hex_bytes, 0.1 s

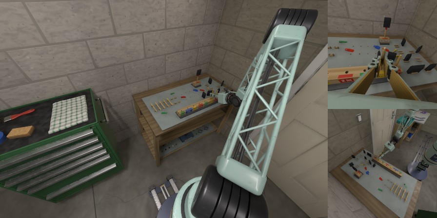R 472 732 950, -20 50 84, 97 -1 24, 9. Base. Camera 860, 0 70 72, 100 0 0

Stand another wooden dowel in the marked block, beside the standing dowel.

7A78008367F680B805FFF800800800
